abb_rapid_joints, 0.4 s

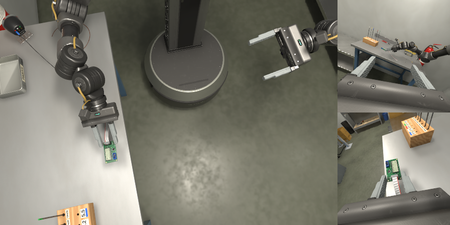R joints 4 38 6 102 -40 -40 -122, 583 -454 83, 80 3 -59, -1 -100 -6, 39. L joints 42 37 -44 114 -42 10 -112, 488 32 276, 11 -98 -15, -98 -13 15, 97. Torso joints 832. Camera 780 -297 961, -27 6 -96, 22 98 0
T_ROB_R: MoveAbsJ [4.1,37.7,6.0,102.1,-40.1,-39.5,-121.8], vmax, fine, tool0;
T_ROB_R: g_MoveTo 38.9;
T_ROB_L: MoveAbsJ [41.9,37.3,-43.8,113.7,-41.8,9.7,-112.3], vmax, fine, tool0;
T_ROB_L: g_MoveTo 97.1;
Set_torso [832.2];

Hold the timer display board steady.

T_ROB_R: MoveAbsJ [-0.3,36.6,7.3,112.7,-45.4,-27.9,-119.9], vmax, fine, tool0;
T_ROB_R: g_MoveTo 29.0;
T_ROB_L: MoveAbsJ [54.8,31.8,-51.6,102.4,-53.7,17.7,-117.8], vmax, fine, tool0;
T_ROB_L: g_MoveTo 88.2;
